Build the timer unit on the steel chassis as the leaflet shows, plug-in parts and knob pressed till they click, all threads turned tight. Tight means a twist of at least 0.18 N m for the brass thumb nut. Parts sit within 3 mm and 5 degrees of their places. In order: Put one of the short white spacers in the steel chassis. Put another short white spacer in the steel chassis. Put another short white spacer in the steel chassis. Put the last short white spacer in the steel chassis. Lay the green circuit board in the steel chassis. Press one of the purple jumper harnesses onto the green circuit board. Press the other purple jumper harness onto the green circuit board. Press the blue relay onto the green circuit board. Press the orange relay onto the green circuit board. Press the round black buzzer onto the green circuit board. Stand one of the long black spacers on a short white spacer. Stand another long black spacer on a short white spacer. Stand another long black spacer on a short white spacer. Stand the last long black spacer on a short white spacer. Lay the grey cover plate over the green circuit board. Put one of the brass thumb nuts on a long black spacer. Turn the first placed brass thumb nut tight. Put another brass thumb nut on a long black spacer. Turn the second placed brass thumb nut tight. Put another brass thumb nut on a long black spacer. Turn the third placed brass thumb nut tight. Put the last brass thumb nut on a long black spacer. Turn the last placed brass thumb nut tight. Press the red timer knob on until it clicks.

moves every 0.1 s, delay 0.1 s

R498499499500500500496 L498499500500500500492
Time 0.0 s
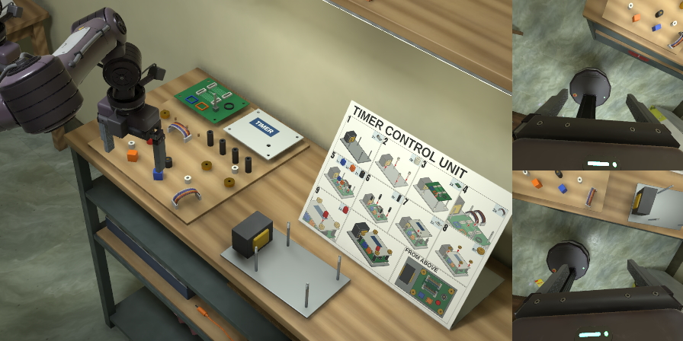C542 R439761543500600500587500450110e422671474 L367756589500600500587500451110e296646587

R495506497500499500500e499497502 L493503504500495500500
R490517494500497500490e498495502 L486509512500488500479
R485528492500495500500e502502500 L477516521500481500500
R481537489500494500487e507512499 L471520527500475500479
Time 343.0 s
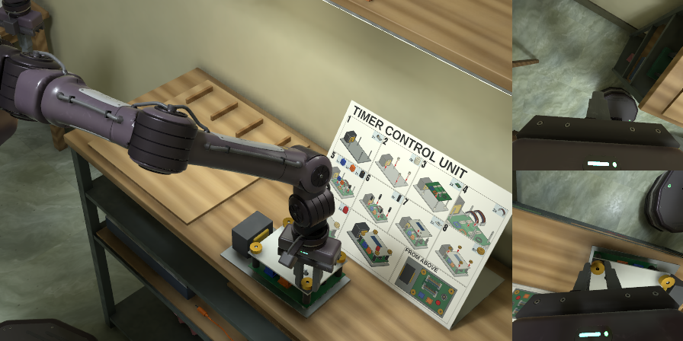C542 R523811506501600500421500561024e461702486 L350798691500600500589500455000e290702655

R498499499501555500500e500507500
R498499499501555501500
R498499500501555501500
R498499500501554500500
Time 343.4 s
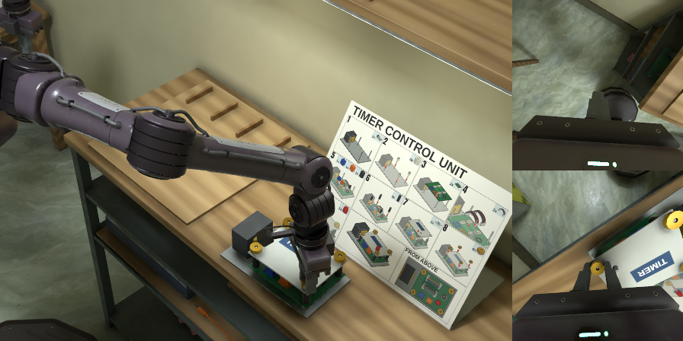C542 R523811505501600500493500600024e460704485 L350798691500600500589500455000e290703655

R498499500501554500500
R498499500501554500500e500508499
R498499500501555500500
R498499500501555500500
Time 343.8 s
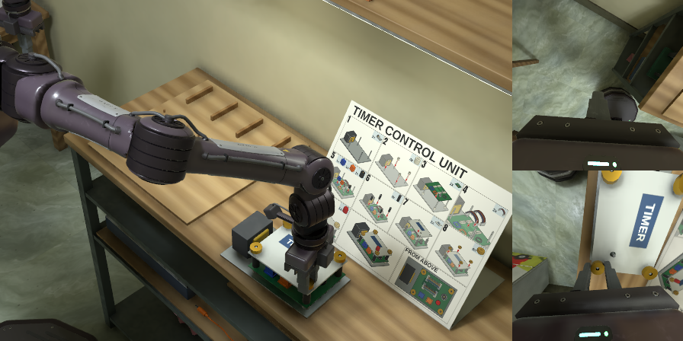C542 R523811505501600500561500579024e460706484 L350799691500600500589500455000e290703655

R498499500501554500500
R498499500501554500500
R498499500501554500500e499507499 Le503501501
R498499500501554499500
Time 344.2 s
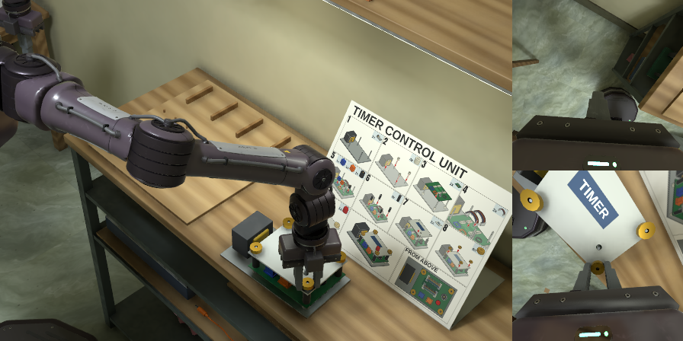C542 R523811505500600499600500507024e460707484 L350798691500600500589500455000e290703655

R498499500501555499500
R498499500501555500500
R498499500501555500500
R499499500501554500500e499507500 Le503501501
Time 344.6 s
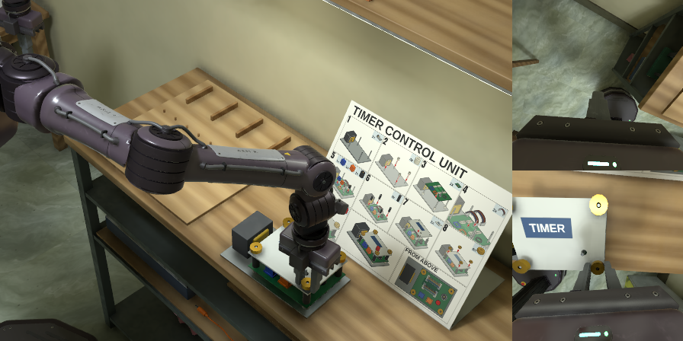C542 R523811505500600500572500430024e459709483 L350798691500600500589500455000e290703655

R499499500501554500500
R499499500501555500500
R499499500501555500500
R499499500501554500500e498508500
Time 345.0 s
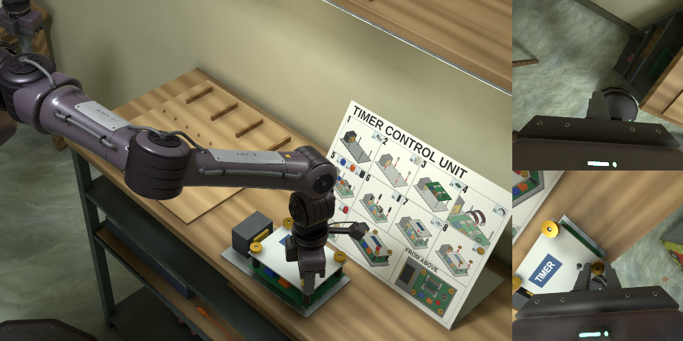C542 R523811505500600500496500400024e459712483 L350798691500600500589500455000e290703655

R499499499501554500500
R499499499501551500510
R499499499501531499507
R499499500500510499500
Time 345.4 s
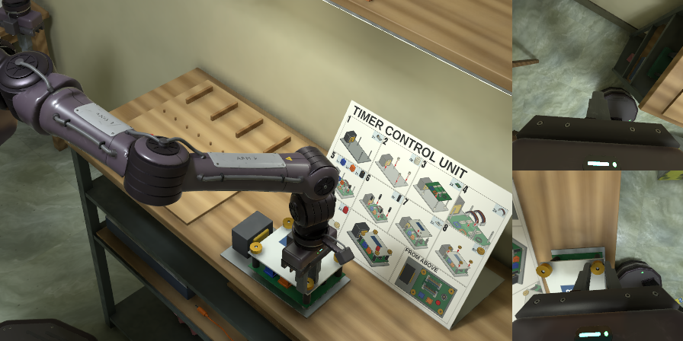C542 R523811505500600500427500432025e458715482 L350799691500600500589500455000e290703655

hold
R498499500501496500500
R498498499501477500500
R499498499500457500500
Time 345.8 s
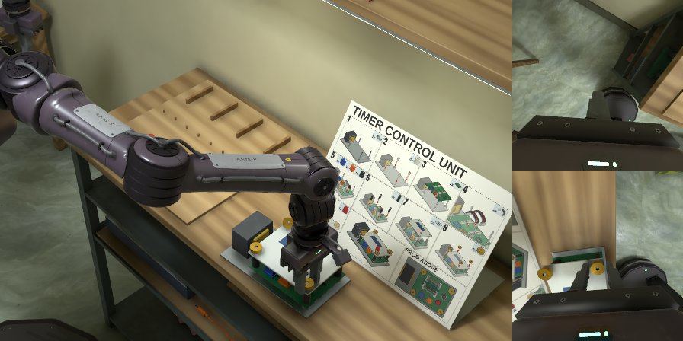C542 R523811505500600500431500428031e458715482 L350798691500600500589500455000e290703655

R499499500500448500500e503497504
R499499501500446499500
R499499500500446499500
R498499499499446500500
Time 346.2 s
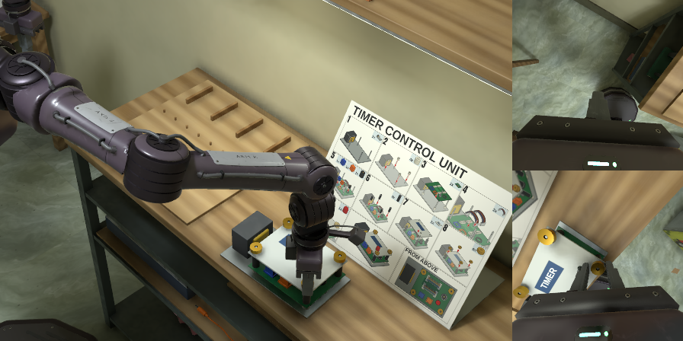C542 R523811505501600501503501400031e458713482 L350798691500600500589500455000e290703655

R498499500499446500500
R498499500500446500500
R499498499500446500500e502498503
R499498500500446500500
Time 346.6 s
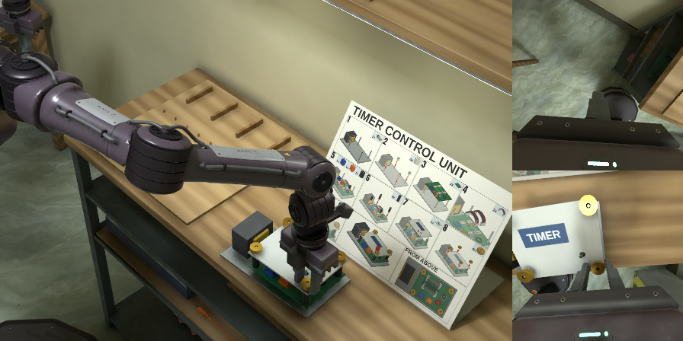C542 R523811505500600500582500443031e459709483 L350799691500600500589500455000e290703655

R499499500500447499500
R499499499500447499500
R498499499500446500500
R498499500500446500500e503498503
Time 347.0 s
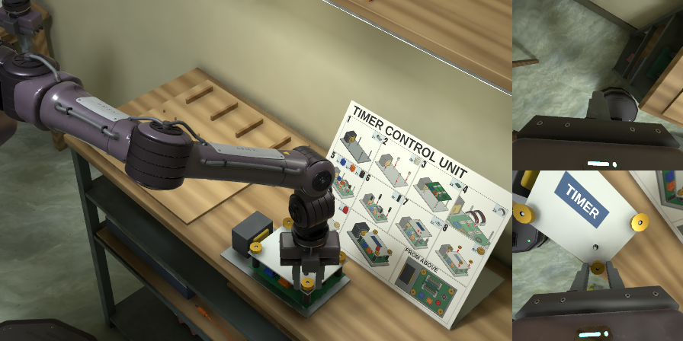C542 R523811505500600500598500522031e460707484 L350798691500600500589500455000e290703655

R499499501500446499500
R499499500500446499500
R499499499499446500500
R499499499499446500500
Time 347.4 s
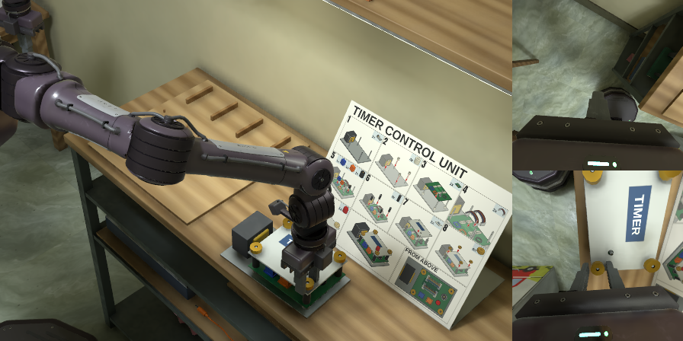C542 R523811505500600500558500581031e460706484 L350798691500600500589500455000e290703655

R499499500500446500500e502499501
R498499499500446499500
R499498499500447499500
R498499499500446500500
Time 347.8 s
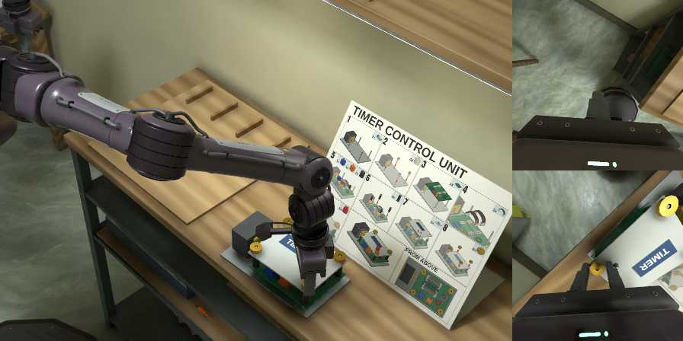C542 R523811505501600500470500595031e460704485 L350798691500600500589500455000e290703655

R499499500500446500500
R499499500500446500500
R499499500500446500500e502501502
R498499500500447500500
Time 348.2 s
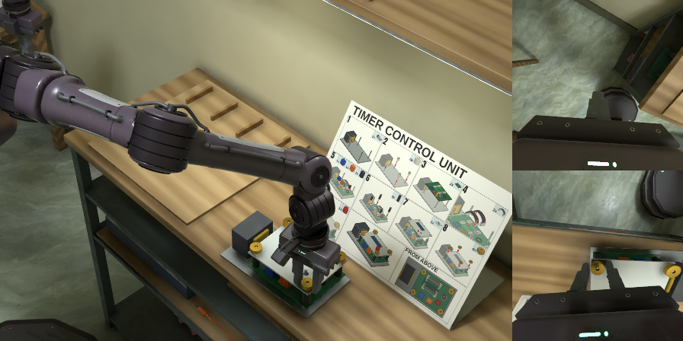C542 R523811505500600500414500550031e461702486 L350798691500600500589500455000e290703655

R499499500500447499500
R498499499500449499468
R499498499500466500500
R499499499500485500500
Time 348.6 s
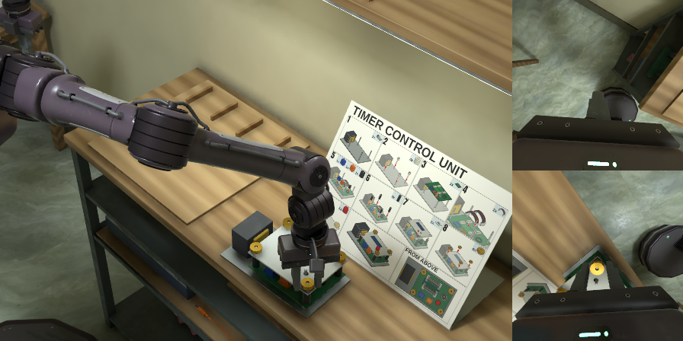C542 R523811505500600500404500473031e461700487 L350798691500600500589500455000e290703655

R499499500500495500500
hold
hold
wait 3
R498499499500522500500
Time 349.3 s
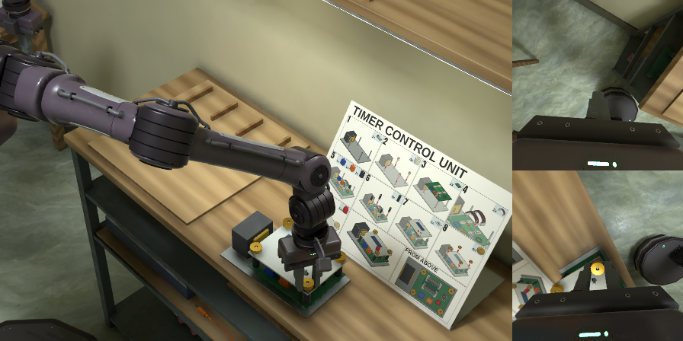C542 R523811505500600500405500469023e462700487 L350798691500600500589500455000e290703655

R498499499500545500500
R498499499500552500500
R498499500500552500500e500507499
R498499500500552500500
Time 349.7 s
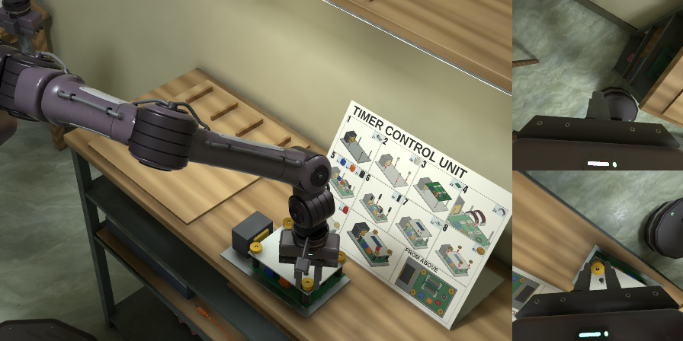C542 R523811505501600500405501532023e461702486 L350798691500600500589500455000e290703655

R498499500501552500500
R498499499501552500500
R498499500501552500500
R498499500500552500500e501508500
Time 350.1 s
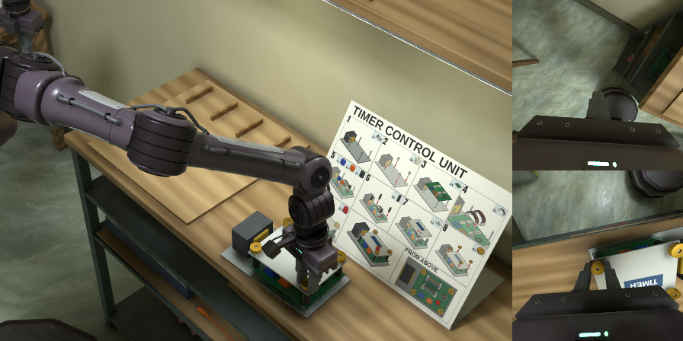C542 R523811505501600500448500585023e461703486 L350798691500600500589500455000e290703655

R498499500501552500500
R498499500501552500500
R498499499501552501500
R498499499501552500500
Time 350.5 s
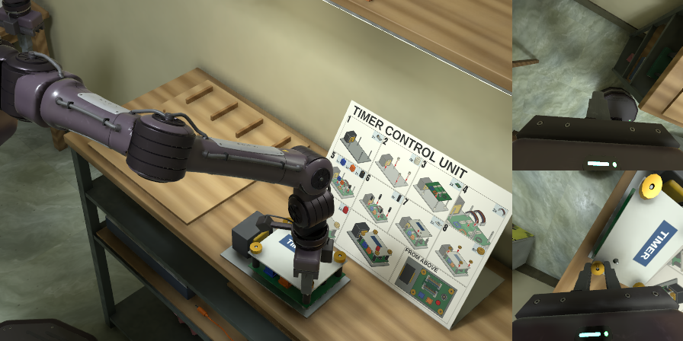C542 R523811505501600500525500597023e460705485 L350798691500600500589500455000e290703655

R498499500500552500500e501507499
R498499500500552500500
R498499500501552500500
R498499499501552500500
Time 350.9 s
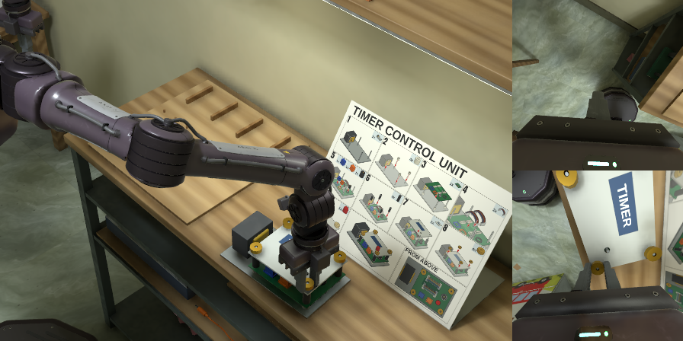C542 R523811505501600500592500540023e460707484 L350798691500600500589500455000e290703655

R498499499501552500500
R498499499500552500500e500507501
R498499499500552500500
R498499499501553500500
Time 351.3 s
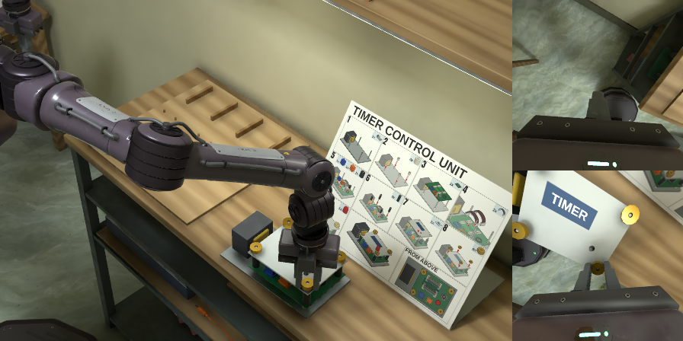C542 R523811505501600500593499462023e459709483 L350799691500600500589500455000e290703655

R498499499501553500500
R498499499501552500500
R498499500501548501500e501508502
R498499500501530501500
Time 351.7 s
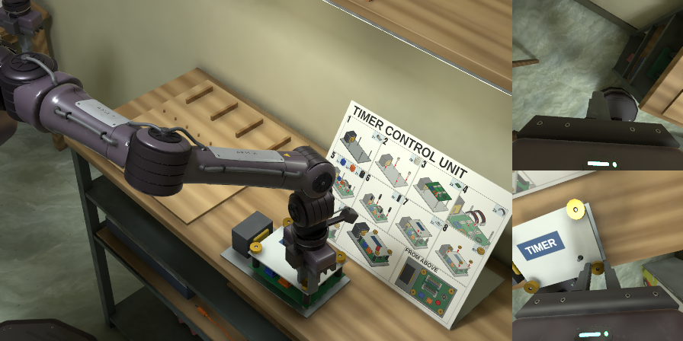C542 R523811505501600500538499407023e459712483 L350798691500600500589500455000e290703655

hold
hold
hold
R498499500501500500510
R498499499500500500509
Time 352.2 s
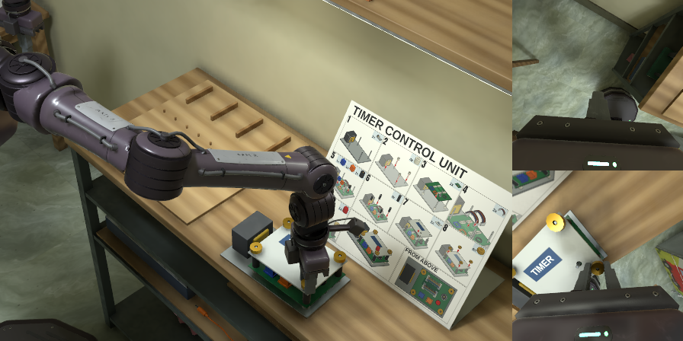C542 R523811505500600500521500402023e459712483 L350798691500600500589500455000e290703655

hold
hold
R499499500501488500500
R499499500501468500500
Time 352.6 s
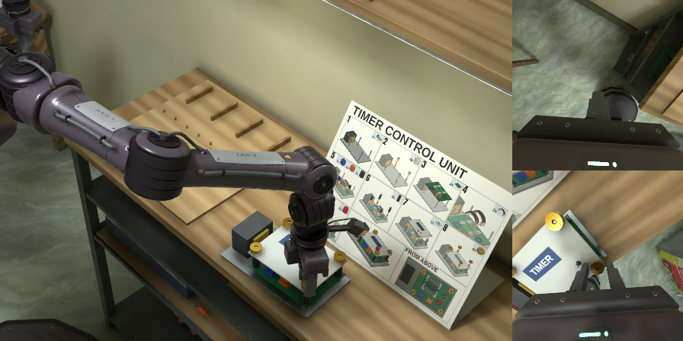C542 R523811505500600500521500402032e459712483 L350798691500600500589500455000e290703655

R499498500500454499500
R499498500500450499500
R499499500500450500500
R499499500500450500500
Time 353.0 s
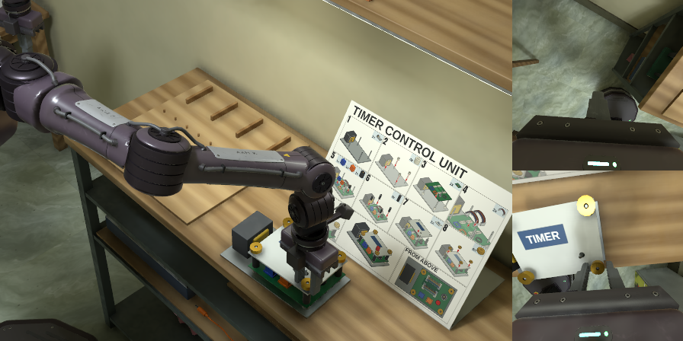C542 R523811505501600500573500432032e459710483 L350798691500600500589500455000e290703655

R499499500500450499500e502498502
R498499500500450499500
R498499499499450500500
R498499499499450500500
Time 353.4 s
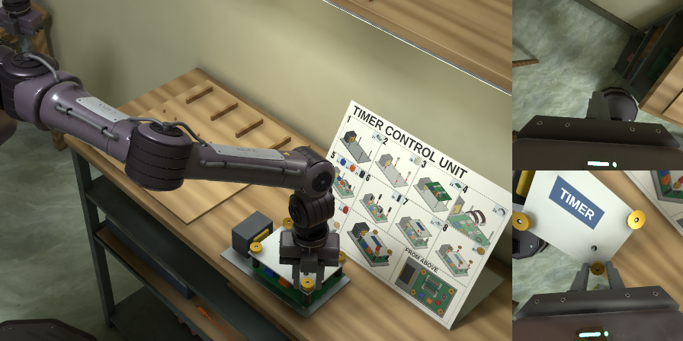C542 R523811505500600501599500512032e460707484 L350798691500600500589500455000e290703655

R499499500500450499500e501499503
R499499500500450499500
R499499499500450500500
R499499500500450500500
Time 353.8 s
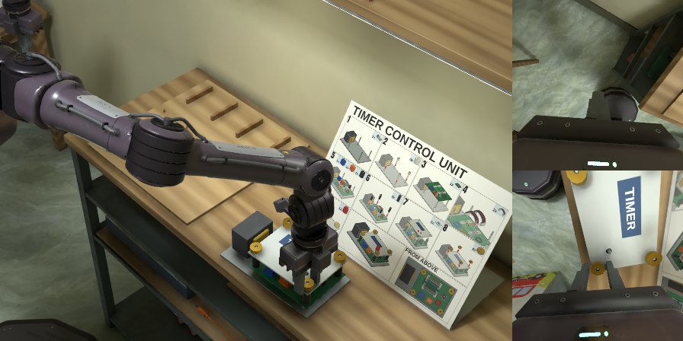C542 R523811505500600500563500578032e460706485 L350798691500600500589500455000e290703655

R499499500500450500500
R498498500500450500500e502499502
R499498499500460499468
R499499499500478499500
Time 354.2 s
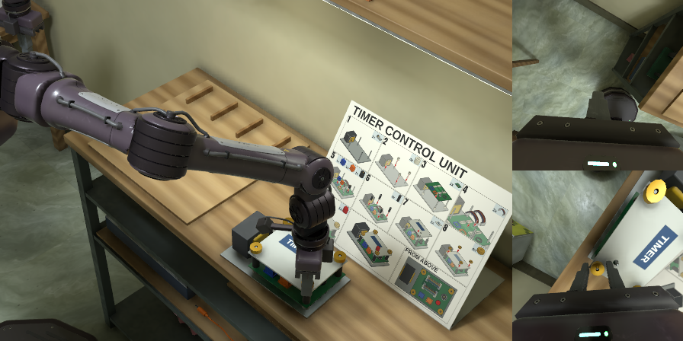C542 R523811506500600501493499600032e460704485 L350798691500600500589500455000e290703655

R499499499500491500500
R499499500
R499499500500513500500
R498499500500535500500
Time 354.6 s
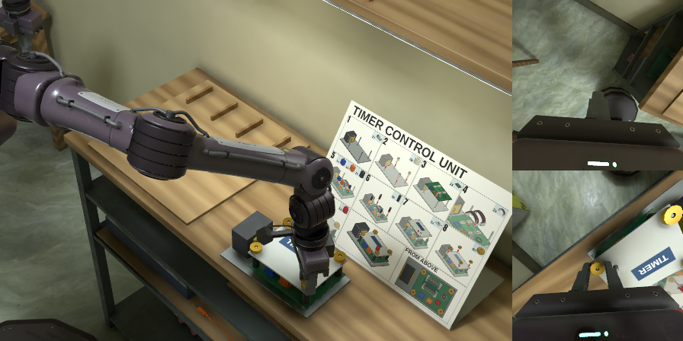C542 R523811505500600500482500598023e461704485 L350798691500600500589500455000e290703655

R498499500500549500500
R498499499500554500500
R498499499500555500500e500508499
R498499499500555500500
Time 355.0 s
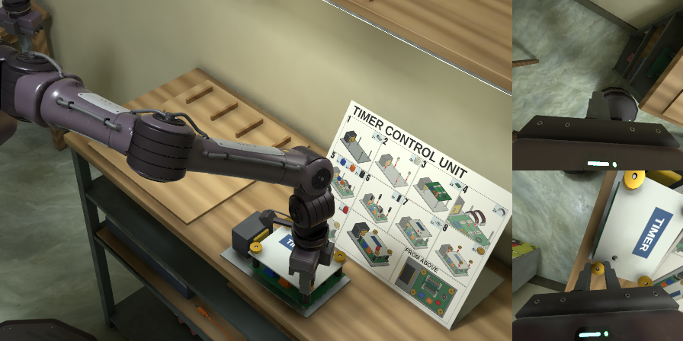C542 R523811505500600500553500585023e460706484 L350799691500600500589500455000e290703655

R498499500500554500500
R498499499501554500500
R498499499501555500500
R498499499500555500500
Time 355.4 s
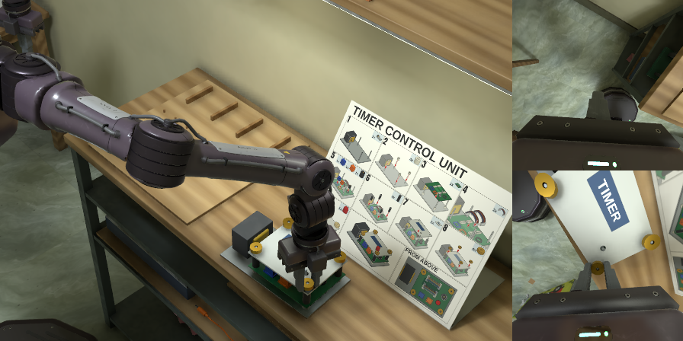C542 R523811506500600500596499528023e460707484 L350798691500600500589500455000e290703655

R498499499500554500500e500508501
R498499499501554500500
R498499499501555500500
R498499499501555500500
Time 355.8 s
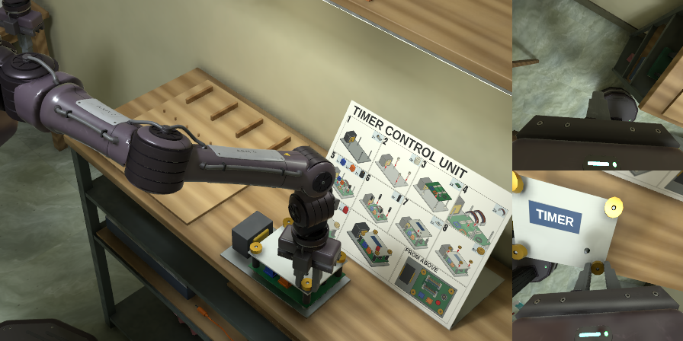C542 R523811505501600500585499447023e459710483 L350799691500600500589500455000e290703655

R498499499501554500500
R498499500501554500500e502507501
R498499500501543500500
R498499500501522500500
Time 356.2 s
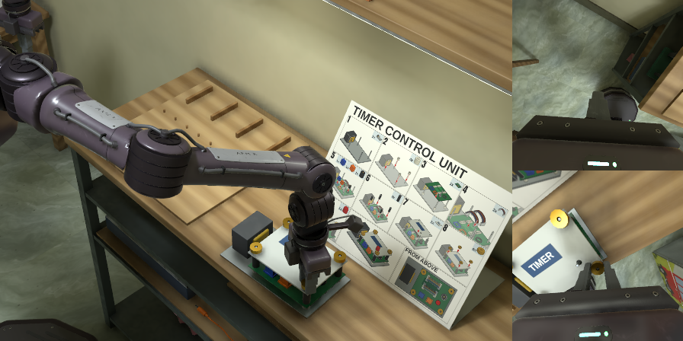C542 R523811505501600500511500401023e458712482 L350798691500600500589500455000e290703655

hold
hold
R498499499500502500510
R498499499500502500509
hold
